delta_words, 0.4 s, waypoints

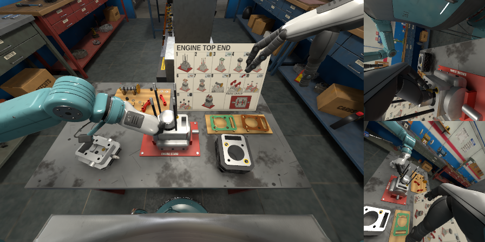R 218 167 251, 0 100 0, -87 0 50, 96, tips 15 -12 123, 21 106 124, 4 106 125. L -79 341 218, 21 84 51, -93 1 37, 1, tips 15 -35 124, 16 -56 125, 7 -45 63. Base. Head 0 55. Camera 494, 0 82 57, 100 0 0

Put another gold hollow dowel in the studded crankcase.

R right 0t500500500 L down 18 away 2 tipaway 0 close 1t501491498i501508497m500500500 E499500
